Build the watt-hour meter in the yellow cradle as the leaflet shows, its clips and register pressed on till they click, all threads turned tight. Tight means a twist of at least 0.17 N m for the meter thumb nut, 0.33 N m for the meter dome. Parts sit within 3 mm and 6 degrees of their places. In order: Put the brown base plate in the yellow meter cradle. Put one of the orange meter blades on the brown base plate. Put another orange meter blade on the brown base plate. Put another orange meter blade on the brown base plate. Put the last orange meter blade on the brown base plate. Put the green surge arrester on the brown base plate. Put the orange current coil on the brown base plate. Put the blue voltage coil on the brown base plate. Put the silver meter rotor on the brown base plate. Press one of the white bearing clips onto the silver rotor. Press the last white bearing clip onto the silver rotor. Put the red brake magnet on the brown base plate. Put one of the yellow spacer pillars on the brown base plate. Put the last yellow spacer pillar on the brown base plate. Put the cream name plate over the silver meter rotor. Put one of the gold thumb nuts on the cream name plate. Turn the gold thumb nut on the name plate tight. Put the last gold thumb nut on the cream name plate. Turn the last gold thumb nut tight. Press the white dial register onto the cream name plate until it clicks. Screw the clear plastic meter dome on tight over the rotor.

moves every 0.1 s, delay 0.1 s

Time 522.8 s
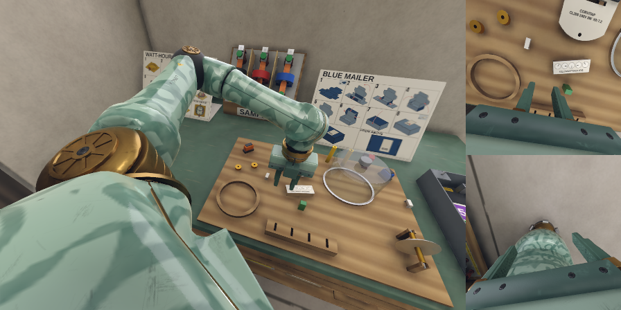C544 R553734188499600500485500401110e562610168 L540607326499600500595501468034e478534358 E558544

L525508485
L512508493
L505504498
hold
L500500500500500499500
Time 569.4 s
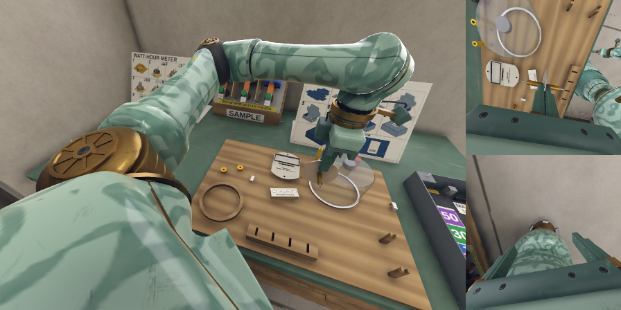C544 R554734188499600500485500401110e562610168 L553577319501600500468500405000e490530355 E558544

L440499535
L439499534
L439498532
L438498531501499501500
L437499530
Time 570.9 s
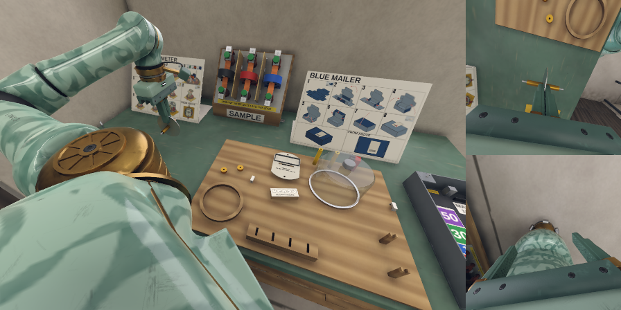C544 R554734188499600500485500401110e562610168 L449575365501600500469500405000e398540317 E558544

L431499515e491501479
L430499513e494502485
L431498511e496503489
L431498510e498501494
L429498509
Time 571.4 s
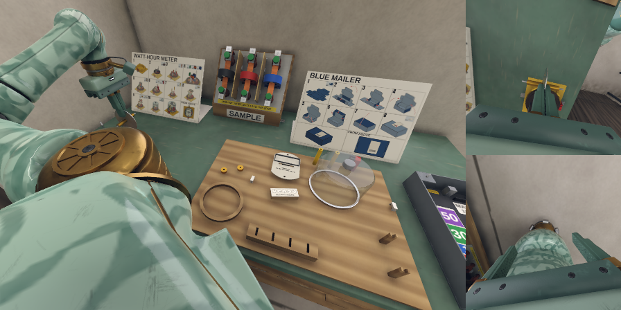C544 R554734188499600500485500401110e562610169 L408574374501600500469500405000e394541307 E558544

L430499508e502499505
L433502507501500502500
L440506505
L456517502
L474528501
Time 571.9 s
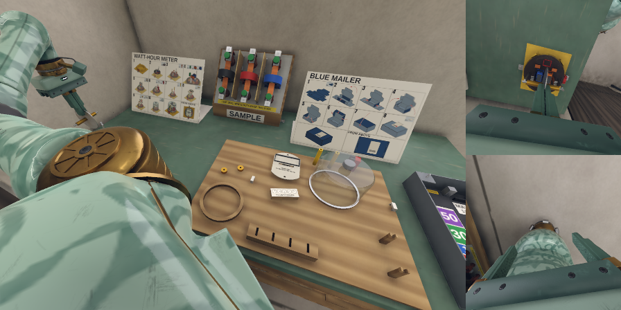C544 R554735189499600500485500401110e562611169 L374576378501600500469500405000e396543312 E558544

L487535501
L496536500
L499529500e503521499
L499519500e503515502
L500508500
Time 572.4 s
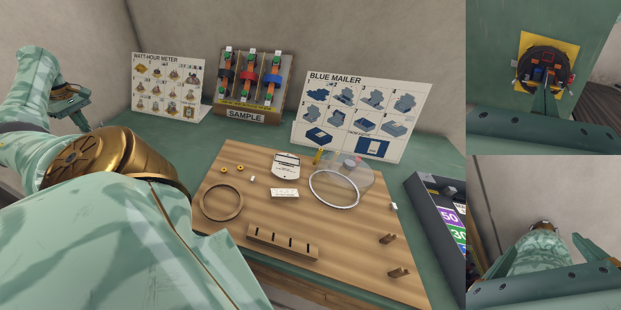C544 R554735188499600500485500401110e562610169 L369593378500600500469500405000e398554314 E558544

hold
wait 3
L500500500
hold
hold
hold
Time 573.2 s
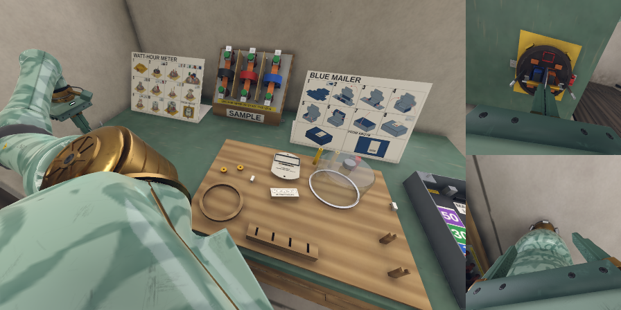C544 R554734188499600500485500401110e563610168 L368595378500600500469500405000e398556314 E558544

L500502499
L500505499499500500500
L500508499
L500510500
L500509499
L500506499500499499500
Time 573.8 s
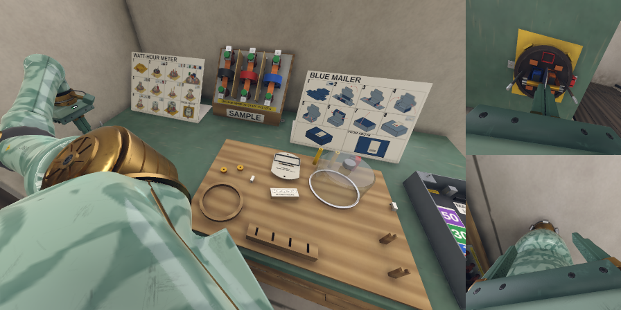C544 R554734188499600500485500401110e563610168 L368598378500600499469499405000e399557314 E558544

hold
L500501500500500500500
hold
hold
L500501500500500500510
hold
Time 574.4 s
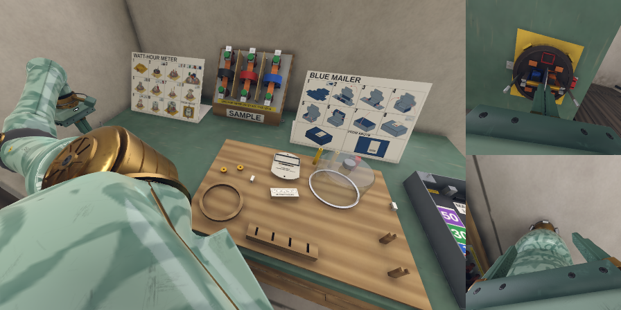C544 R554734188499600500485500401110e562610168 L368600378500600499469499405000e399558314 E558544

hold
hold
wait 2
L500495500
L501489499
L505482498
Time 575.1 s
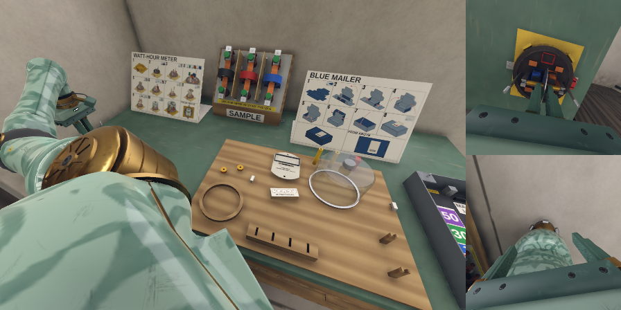C544 R554734188499600500485500401110e563610168 L368599378500600499469499405010e399558314 E558544

L511479497
L527485495500501500500
L542494491
L554501488e492502477
L561506487499501499503e495503482
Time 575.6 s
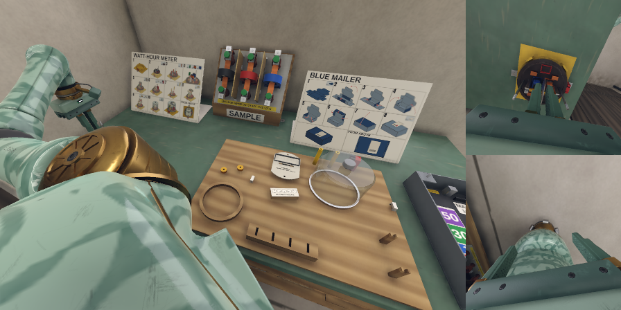C544 R554734188499600500485500401110e563610168 L377592376499600500468500405010e395555307 E558544

L563508486499502499500
L563508486500502499504
L563508486e499498498
L564508486499501498505e501499505
L564508487499502498500e502497512
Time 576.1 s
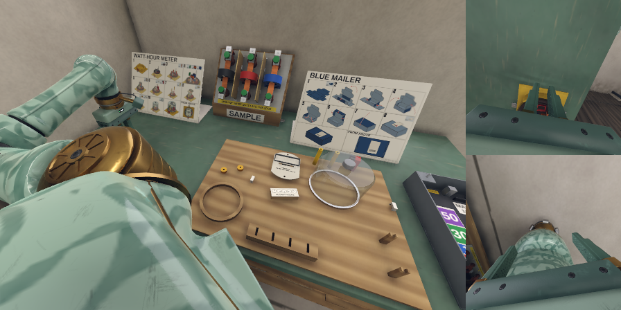C544 R554734189499600500485500401110e562610168 L411595369499600500466500406017e393555300 E558544

L563508487500502499504e505496518
L563508487e507495524
L564508487500501499504e511494531
L564507487e515493538
L564507487500502499504e522493541
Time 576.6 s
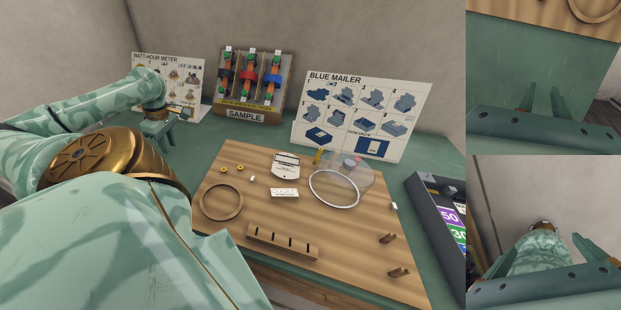C544 R554734188499600500485500401110e563610168 L449600360499600500464500407030e396552311 E558544

L564507487e527492545
L564507487500501499504e534490548
L564507487500501499500e541487549
L565508487500502499500e550485548
L564510487
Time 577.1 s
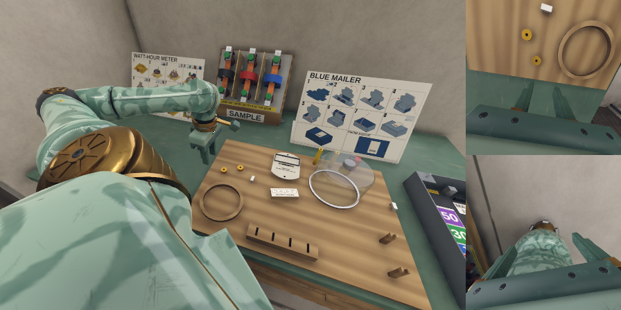C544 R554734188499600500485500401110e562610168 L483605353499600500462500408038e413546337 E558544

L562512488500501499500
L553516489500501499500
L543519491
L528516495500501498500
L514511498
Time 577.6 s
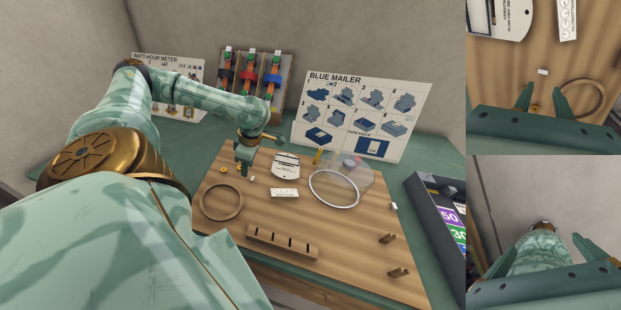C544 R554734188499600500485500401110e562610168 L513613346499600500460499408038e444539355 E558544

L505506500
hold
hold
hold
hold
L500503500
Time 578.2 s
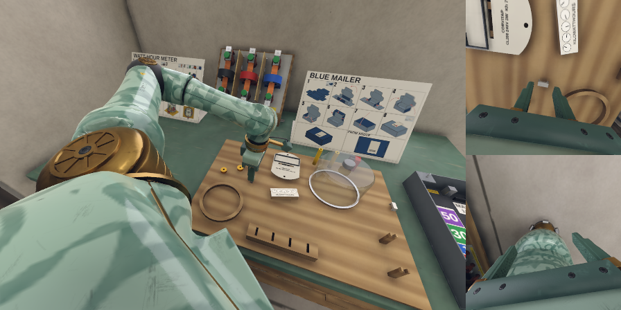C544 R554734188499600500485500401110e562610168 L517616346500600500459500409038e449539356 E558544

L500507500
L500513500
L500517501
L500514500
L500509500
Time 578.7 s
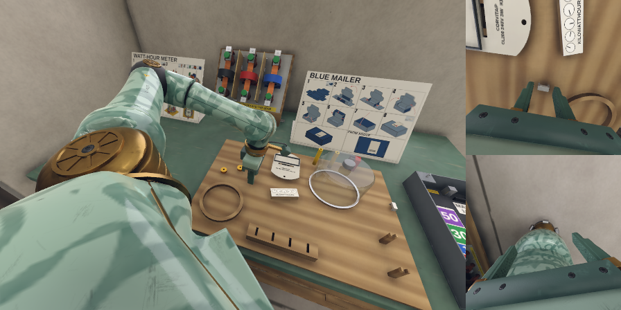C544 R554734188499600500485500401110e562610168 L517621346500600500459500409038e450541357 E558544

L500504500
hold
L500500499500499500500
L500500500500499500462
hold
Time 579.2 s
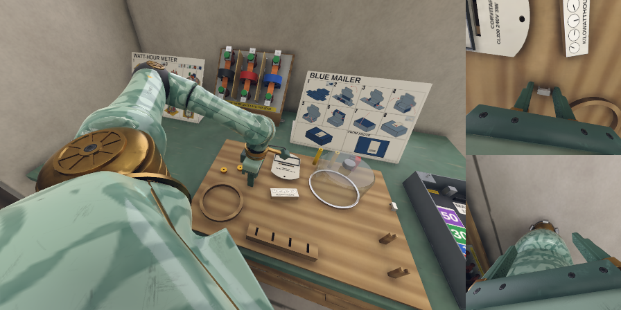C544 R554734188499600500485500401110e562610168 L517625346500600500460500409038e451542357 E558544

hold
hold
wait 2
L500494499
L499488500
L493480502500498500500
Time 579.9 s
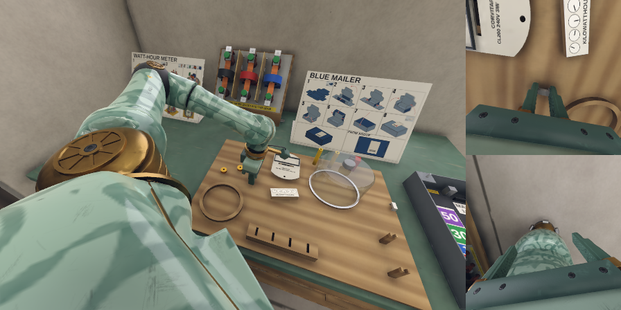C544 R554734188499600500485500401110e562610168 L517624346500600500460500408022e451541357 E558544

L485473503500495500500
L471469507500491500500
L458470511500487500500
L448475514500483501500
L442482516500481501500e444515464
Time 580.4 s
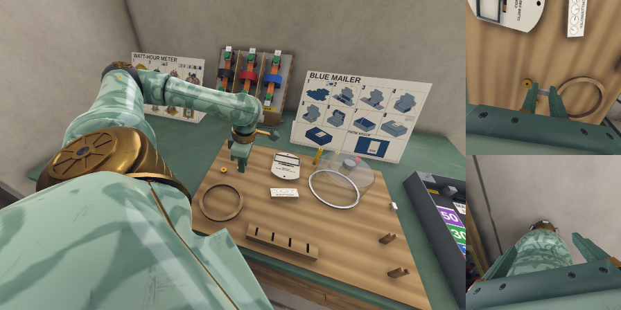C544 R554734188499600500485500401110e562610168 L505609349501600500472500404022e433541351 E558544

L439487517500480501500e447518459
L439491517499480501500e455515458
L437492518499479501500e462510457
L437492518500479501500e467508458
L437492517500480501500e476504461
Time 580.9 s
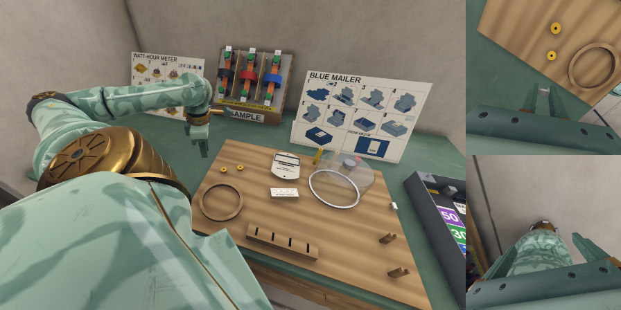C544 R554734188499600500485500401110e562610168 L473602359501600499510499400022e406549329 E558544

L437491517500480502500e480502465
L437491518500479502500e485499471
L438492518500479501500e489496477
L437491518500479501500e491497480
L436491518500479501500e494497486
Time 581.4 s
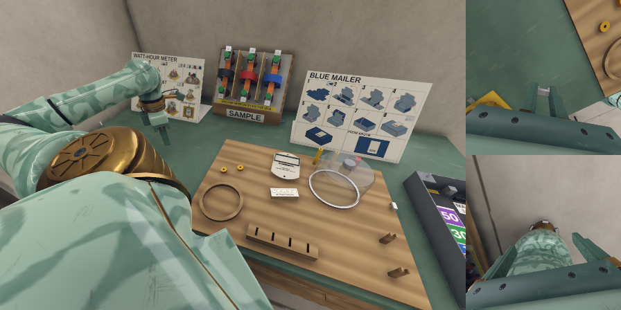C544 R554734188499600500485500401110e562610168 L439597368501600499547499412022e396550311 E558544

L437491517500480501500e497496493
L438491517500480501500e499496498
L437491518500479501500e501495504
L437491518501479501500e503495511
L437491518501479502500e506495517
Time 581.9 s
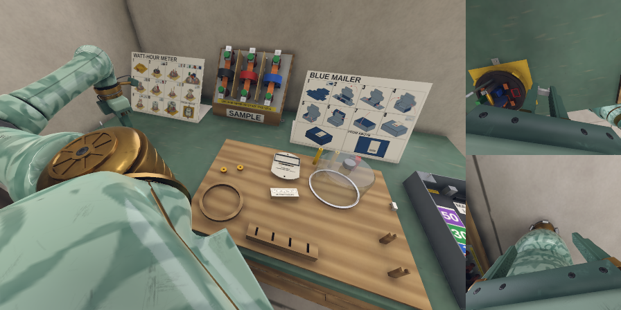C544 R554734188499600500485500401110e562610168 L404592378501600499577498436022e394547308 E558544

Re499500501 L439492518500480502500
L447498515500483502500
L457506512501486502500
L473516507501491502500
L488523504500496501500
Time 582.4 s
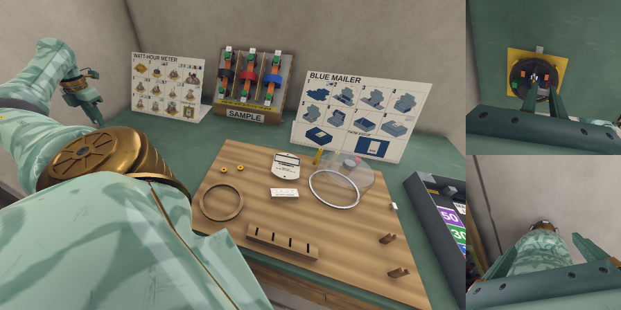C544 R554734188499600500485500401110e562610168 L375591386501600499594499466022e400545320 E558544

L495521502
L499514501
L500506500
L500501499
hold
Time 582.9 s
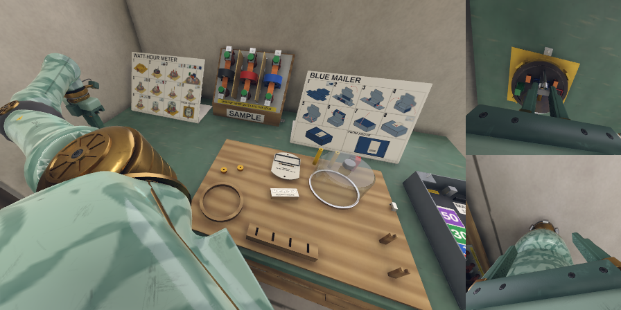C544 R554734188499600500485500401110e562610168 L372600388500600499595500469022e402548322 E558544

hold
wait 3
L500501501501499501500
L499503501
L499503500
L500503500
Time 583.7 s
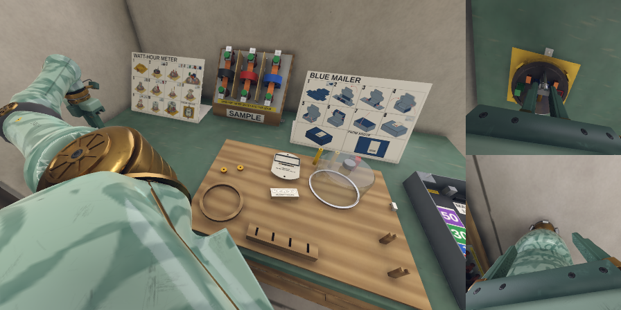C544 R554734188499600500485500401110e562610168 L371600388499600500595501470022e401549322 E558544

L501504500
L500505500
L500505500
L500504500
hold
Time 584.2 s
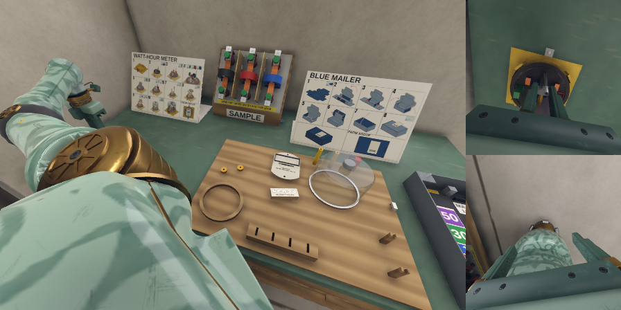C544 R554734188499600500485500401110e562610168 L371603388499600500595501470022e402550322 E558544

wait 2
L500501500
L500504500
L500507500
L500511500
L499513500
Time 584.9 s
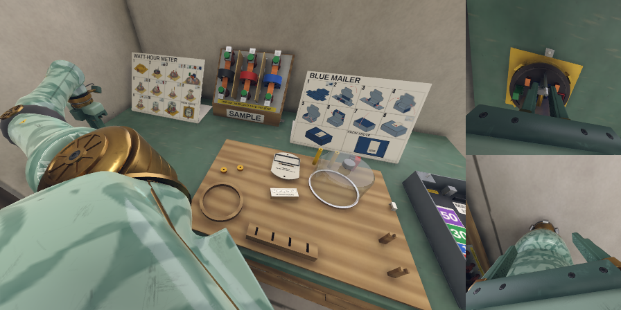C544 R554735189499600500485500401110e562610169 L371604388499600500595501470022e402551323 E558544

L499515499
hold
hold
hold
L499511499
L499509499
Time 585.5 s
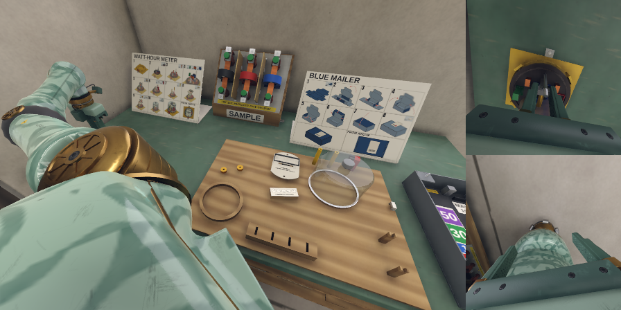C544 R553735189499600500485500401110e562610169 L371604389499600501595502469022e402551323 E558544

L500505499
L500502499
L500499499
L500498499
L500497499
hold
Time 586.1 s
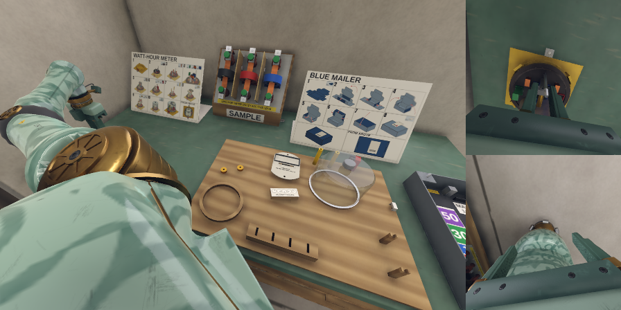C544 R554734188499600500485500401110e563610168 L371604388499600500595501470022e402550322 E558544

hold
L500497499500500500510
L500497499500500500509
hold
hold
hold
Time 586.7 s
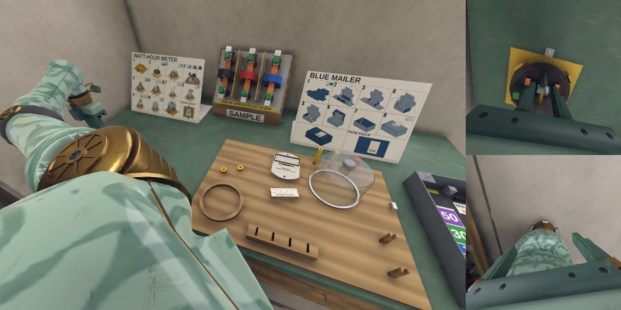C544 R554734188499600500485500401110e562610168 L371603388499600500595501470031e402550322 E558544

hold
hold
L500495500
L500489500
L500481500
L500474500
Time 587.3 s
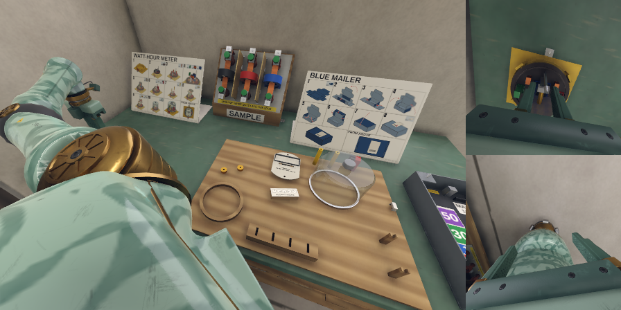C544 R554734188499600500485500401110e562610168 L371601388499600500595501470031e401549322 E558544

L500472499
L500473499
L500479500
L500487500
hold
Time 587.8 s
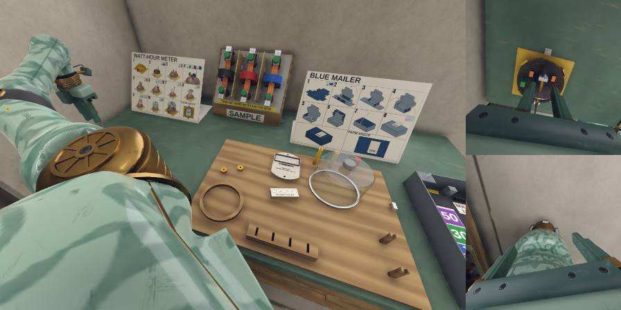C544 R554734188499600500485500401110e562610168 L371587388499600500595501470031e401542322 E558544

hold
hold
L500499500
B500500499
B501499489
